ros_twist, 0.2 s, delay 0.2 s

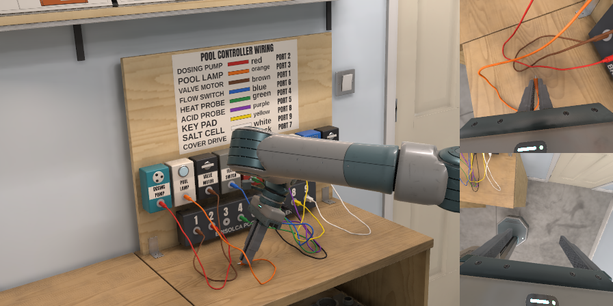R 424 -378 560, 0 0 -100, 0 -100 0, 128. L 645 380 23, 9 45 -89, 98 -20 0, 10. Base. Camera -643 1184 783, 82 -49 -29, -53 -85 -5

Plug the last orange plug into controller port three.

right_twist: {linear: {x: 0.000, y: 0.000, z: 0.000}, angular: {x: 0.00, y: 0.00, z: 0.00}}
right_gripper: {position: 0.128}
left_twist: {linear: {x: 0.012, y: -0.020, z: 0.020}, angular: {x: -0.01, y: -0.03, z: -0.69}}
left_gripper: {position: 0.000}
cmd_vel: {linear: {x: 0.000, y: 0.000}, angular: {z: 0.00}}
